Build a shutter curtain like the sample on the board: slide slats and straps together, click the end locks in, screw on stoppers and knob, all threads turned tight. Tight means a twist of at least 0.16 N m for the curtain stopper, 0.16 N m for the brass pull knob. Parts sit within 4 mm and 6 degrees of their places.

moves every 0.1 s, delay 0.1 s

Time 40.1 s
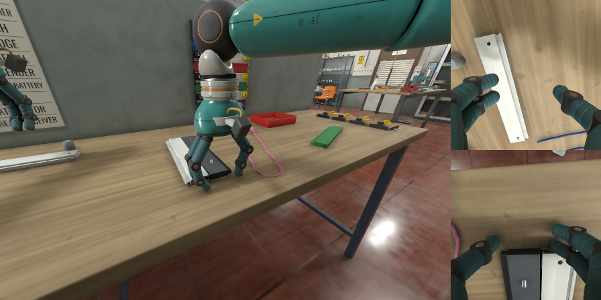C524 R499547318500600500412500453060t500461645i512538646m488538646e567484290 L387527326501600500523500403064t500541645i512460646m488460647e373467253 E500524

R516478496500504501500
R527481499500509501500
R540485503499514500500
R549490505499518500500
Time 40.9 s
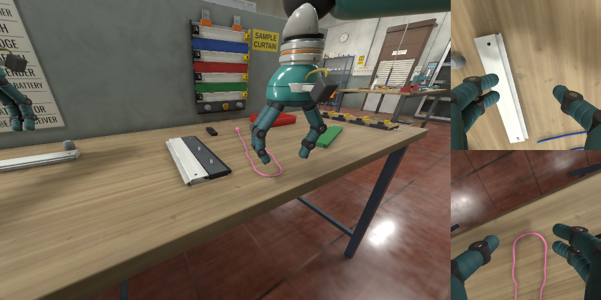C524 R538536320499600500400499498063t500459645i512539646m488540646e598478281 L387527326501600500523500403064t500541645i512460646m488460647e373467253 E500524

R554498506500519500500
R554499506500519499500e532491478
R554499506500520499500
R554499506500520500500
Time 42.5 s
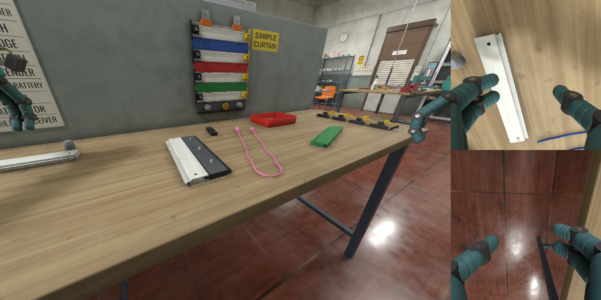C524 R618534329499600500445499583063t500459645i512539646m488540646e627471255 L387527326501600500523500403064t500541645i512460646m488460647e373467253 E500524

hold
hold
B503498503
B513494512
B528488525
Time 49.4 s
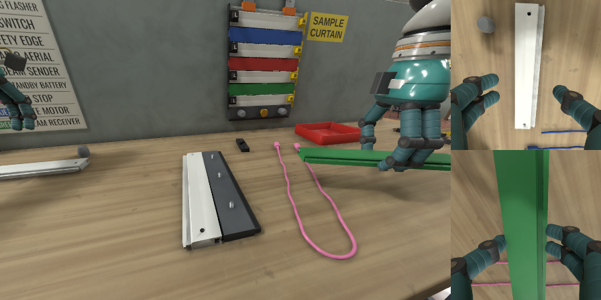C524 R565535313500600500507500400042t500471645i512530646m488530646e620474264 L387527326501600500523500403064t500541645i512460646m488460647e373467253 E500524

R468496491499452500500
R468497490499452500500
R468497490500452500500
R468496490500453500500
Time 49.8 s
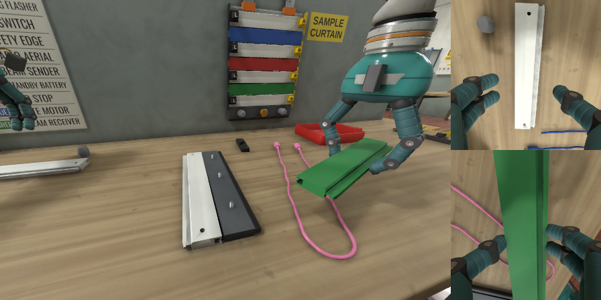C524 R549533308501600500578499438042t500471645i512530646m488530646e614475270 L387527326501600500523500403064t500541645i512460646m488460647e373467253 E500524

R468496490500452500500e481498515
R468497490500452500500
R468496490500452500500
R468497490499452500500
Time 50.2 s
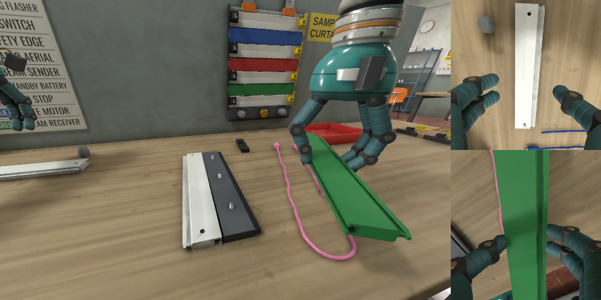C524 R537532304501600500600499497042t500471645i512530646m488530646e605475277 L387527326501600500523500403064t500541645i512460646m488460647e373467253 E500524

R468496490499452500500
R468497490500452500500
R468496490500453500500
R468496490500453500500
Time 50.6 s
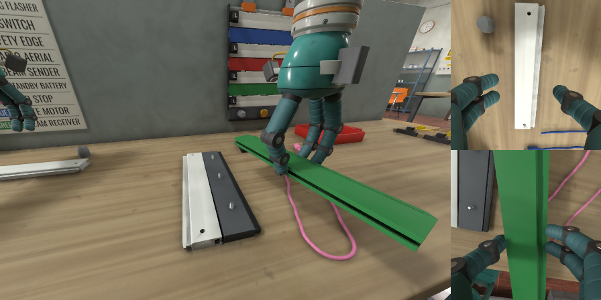C524 R523530300501600501576499565042t500471645i512530646m488530646e594476283 L387527326501600500523500403064t500541645i512460646m488460647e373467253 E500524

R468496490500452500500
R468497490500452500500
R468497490500452500500
R468497490499452500500
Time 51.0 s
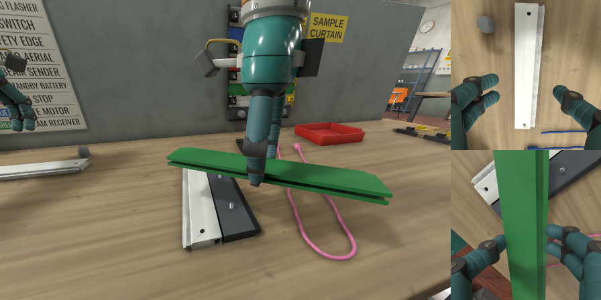C524 R507529295500600501504499600042t500471645i512530646m488530646e581476288 L387527326501600500523500403064t500541645i512460646m488460647e373467253 E500524

R468496490499452500500
R469496490500454500500
R472496491500457500500
R478498493500466500500
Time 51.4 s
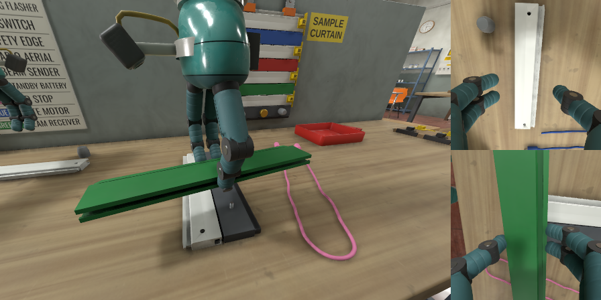C524 R494527291500600501442500581042t500471645i512530646m488530646e568474291 L387527326501600500523500403064t500541645i512460646m488460647e373467253 E500524

R485498495500477500500
R493499498500488500500
hold
R500500500
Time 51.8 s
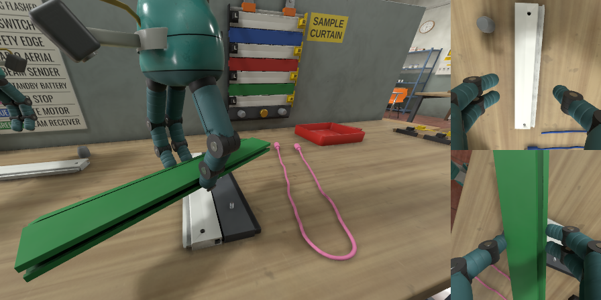C524 R491527290500600501429500571042t500471645i512530646m488530646e564474291 L387527326501600500523500403064t500541645i512460646m488460647e373467253 E500524

hold
L500501500
L498509499
L495517498500499500500
L493524497
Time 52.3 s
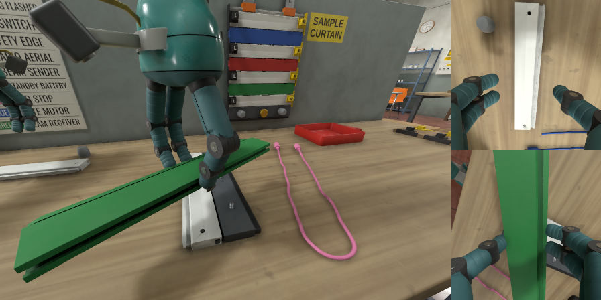C524 R491527290500600501430499571042t500471645i512530646m488530646e564474291 L386530325501600500523499403064t500541645i512460646m488460647e373469252 E500524

L493527497500499500500
L493527497
L494524498501499500500
L496520498
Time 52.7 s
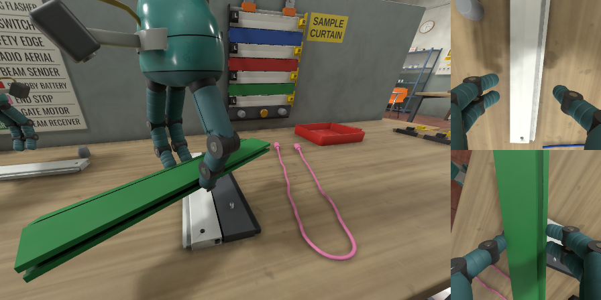C524 R491527290500600501430499571042t500471645i512530646m488530646e564474291 L383543324501600500525500403064t500541645i512460646m488460647e372473251 E500524

L499516499
L500513500
L500511500
L500507500
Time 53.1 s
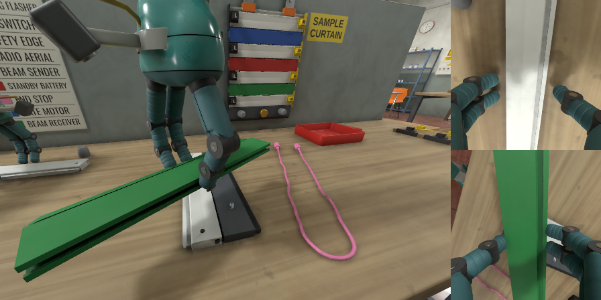C524 R491527290500600501430499571042t500471645i512530646m488530646e564474291 L383549324501600500525500403064t500541645i512460646m488460647e372475251 E500524

hold
Rt500527490m500479495
L500502499499500500500
Lm500499500
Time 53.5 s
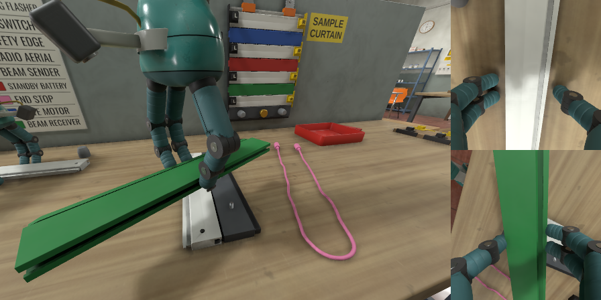C524 R491527290500600501430499571042t500471645i512530646m488530646e564474291 L383549324500600501525501403064t500541645i512460646m488461646e372476252 E500524

L500501499
Lt500496500i500504500m500504500
L500500500t500495500i500505500
Lt500495500
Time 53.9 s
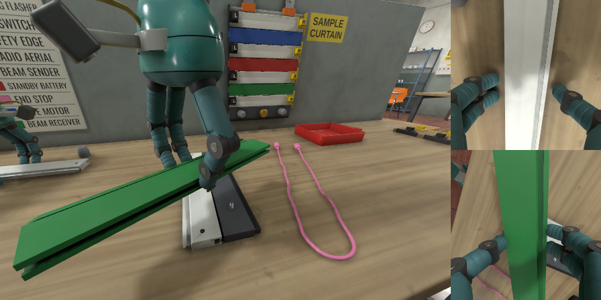C524 R491527290500600501430499571042t500471645i512530646m488530646e564474291 L383549324500600500525500403059t500539645i512463646m488462646e372475252 E500524

Lt500495500i500505500m500505500
Lt500495500i500505500
Lt500495500m500505500
Lt500495500i500505500m500505500
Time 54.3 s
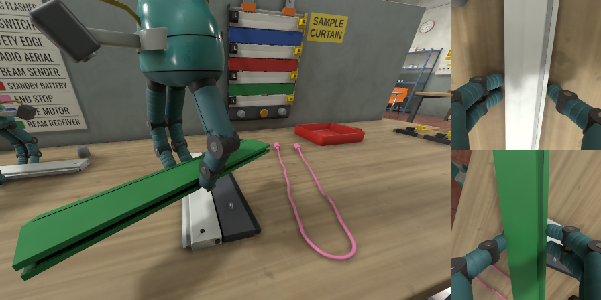C524 R491527290500600501430499571042t500471645i512530646m488530646e564474291 L383549324500600500525500403049t500533645i512468646m488465646e372475252 E500524

Lt500495500i500505500
Lt500501500i500499500m500504500
Lt500501500i500499500m500504500
Lt500494499i500504499m500503500
Lt500482495i500513497m500510498
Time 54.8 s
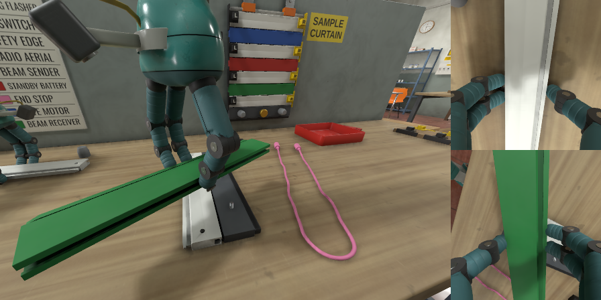C524 R491527290500600501430499571042t500471645i512530646m488530646e564474291 L383549324500600500525500403045t500531646i512469646m488469646e372475252 E500524

Lt500473491i500520495m500517496
Lt500473490i500522494m500520495
Lm500521494
Li500523494
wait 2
L500490500
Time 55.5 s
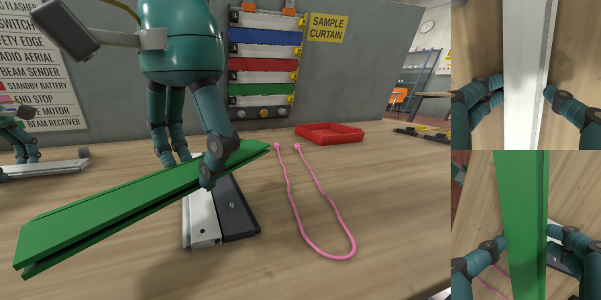C524 R491527290500600501430499571042t500471645i512530646m488530646e564474291 L383549324500600500525500403042t500529645i512469646m488469646e372475252 E500524

L500481499500499500500
L503477498500491500500
L508479495499481500500
L514484491499468500500
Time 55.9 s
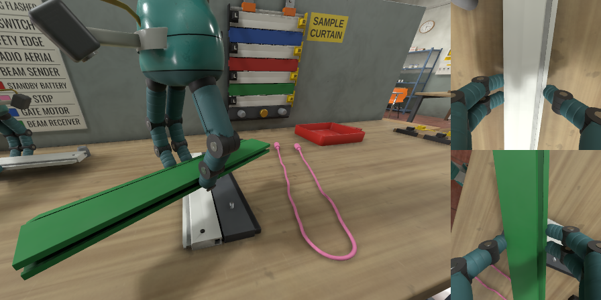C524 R491527290500600501430499571042t500471645i512530646m488530646e564474291 L384540323500600500539500408042t500529645i512469646m488469646e371472250 E500524

L519488489499457500500
L521491488499452500500
L521493487499451500500
L520494487499450500500
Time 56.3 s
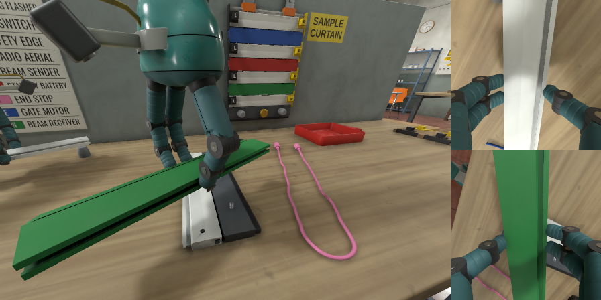C524 R491527290500600501430499571042t500471645i512530646m488530646e564474291 L393536318500600500589500454042t500529645i512469646m488469646e370469248 E500524

L520494487499450499500e498492496
L520494487499450499500e499491497
L521494487499450500500
L521493487499450500500
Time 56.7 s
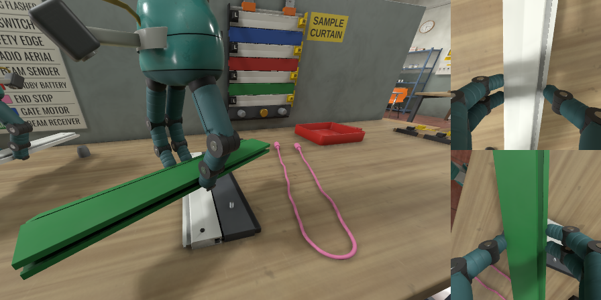C524 R491527290500600501430499571042t500471645i512530646m488530646e564474291 L402533312500600500596500527042t500529645i512469646m488469646e369466246 E500524

L521495487499450500500
L521494487499450500500
L521494487499450499500
L521494487500450499500
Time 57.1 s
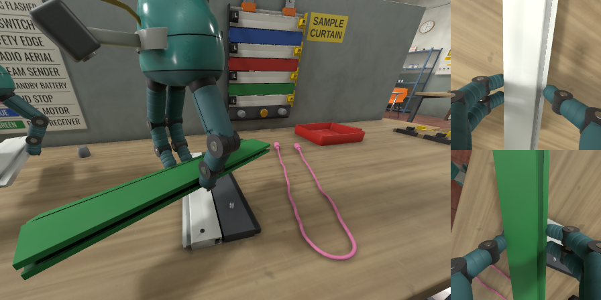C524 R491527290500600501430499571042t500471645i512530646m488530646e564474291 L412531306500600500552500586042t500529645i512469646m488469646e369464246 E500524

L521494487499450500500
L520494487499450500500
L521495488499451500500e503496505
L520494488499452500500e504495506
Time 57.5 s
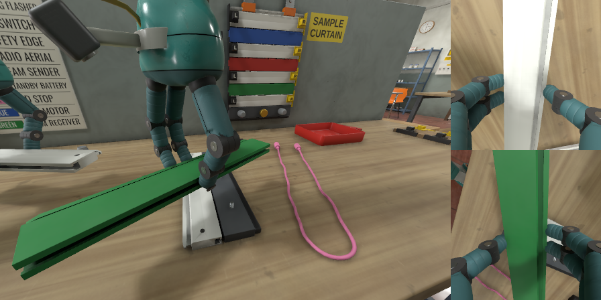C524 R491527290500600501430499571042t500471645i512530646m488530646e564474291 L421528301500600501480499598042t500529645i512469646m488469646e370463247 E500524

L519494488499455500500e503496505
L515496491500464500500
L510498494500476500500
L505499497499488499500
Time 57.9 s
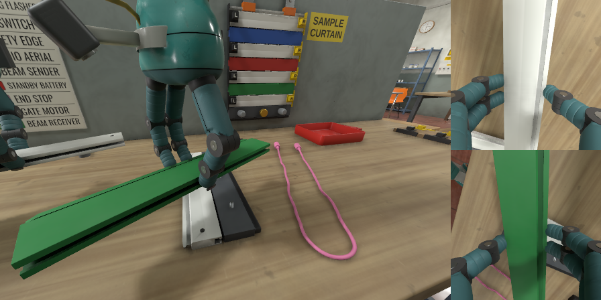C524 R491527290500600501430499571042t500471645i512530646m488530646e564474291 L428527297499600501432499574042t500529645i512469646m488469646e371462249 E500524

L501499499
L500500500500499500500
hold
L500500500
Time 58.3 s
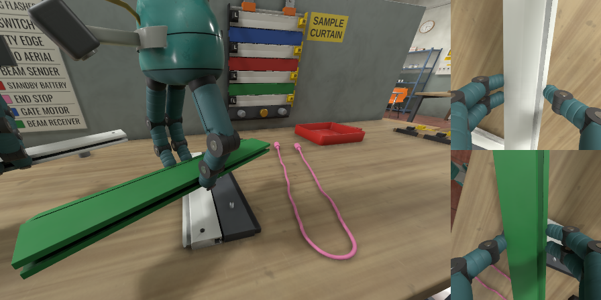C524 R491527290500600501430499571042t500471645i512530646m488530646e564474291 L428527297500600500430500571042t500529645i512469646m488469646e371462249 E500524

hold
B499498504
B497494512
B495490521
B493485530
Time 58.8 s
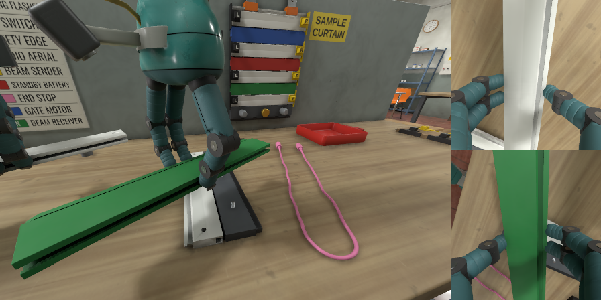C524 R491527290500600501430500571042t500471645i512530646m488530646e564474291 L428527297500600500430500571042t500529645i512469646m488469646e372462247 E500524

B491481538
Ri500479495m500478494 B490478545
B489474552
B488471558
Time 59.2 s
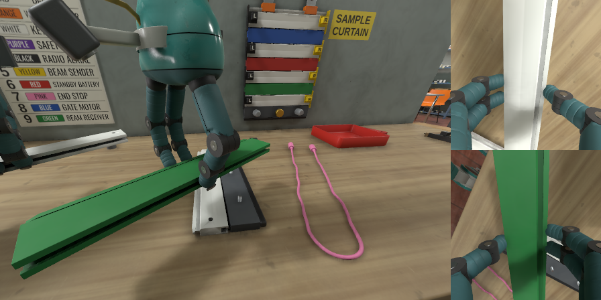C524 R491527290500600501430500571042t500471645i512530646m488530646e564474292 L428527297500600501430500571042t500529645i512469646m488469646e372462245 E500524

B487468563
B486466568
B485464572
B485463575
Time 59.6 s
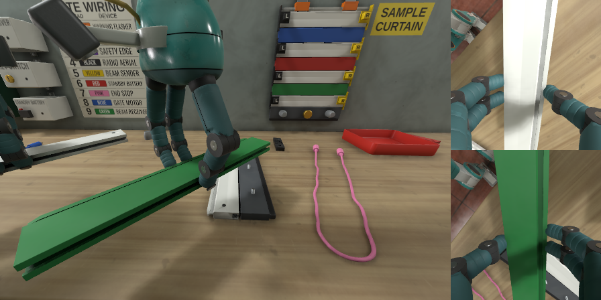C524 R491527290500600501430500571042t500471645i512530647m488530646e564474291 L428527297500600501430500571042t500529645i512469646m488469646e371462249 E500524

B484462576
B484462577
B485461577
B485462575
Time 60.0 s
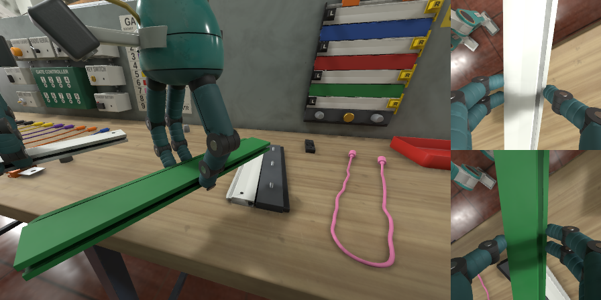C524 R491527290500600501430500571042t500471645i512530647m488530646e564474292 L428526297500600501430500571042t500529645i512469646m488469646e372462244 E500524

B485463573
B486465570
B486467566
B487470561
